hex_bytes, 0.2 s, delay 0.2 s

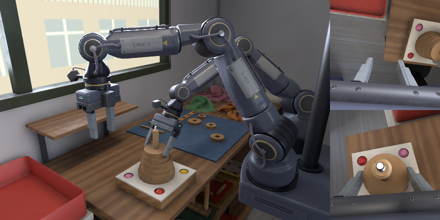R -34 440 818, -40 82 -41, -72 0 70, 88. L -173 282 631, 1 100 0, 56 0 83, 50. Base. Camera 591, 0 34 94, 100 0 0

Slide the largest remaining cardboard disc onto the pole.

8008008008008008000318008008008008008008C3800800800
